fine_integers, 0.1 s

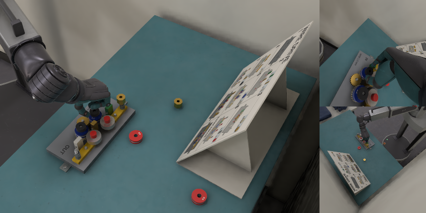R 659 -32 71, 1 0 -100, -2 100 0, 14, tips 15 24 122, 15 71 123, 7 36 86, -8 31 78, -18 32 70. Base. Camera 1230 -417 890, -41 48 -77, 75 66 1
65928,-3178,7067,-285,31304,-25,1421,1535,2405,12167,1522,7074,12315,657,3580,8623,-841,3102,7815,-1815,3217,6998,0,0,0

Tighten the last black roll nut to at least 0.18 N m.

65985,-3086,6556,-5089,31018,71,836,1485,2855,12167,1572,6374,12215,657,3588,8640,-844,3084,7714,-1761,3219,6980,14,6,0
